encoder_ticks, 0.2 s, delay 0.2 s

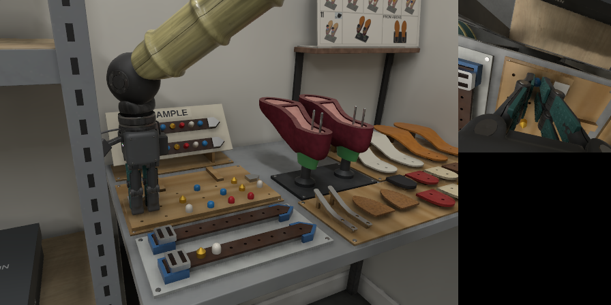R joints 118 -4 36 72 -36 -56 136, 857 107 19, 0 0 -100, 100 -4 0, 12. Torso joints 524. Camera 291 218 325, 83 -43 -35, -45 -89 2
3386,2002,2452,2865,1639,1410,3594,12,524

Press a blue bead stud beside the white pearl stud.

3424,2017,2454,2914,1643,1417,3602,0,524
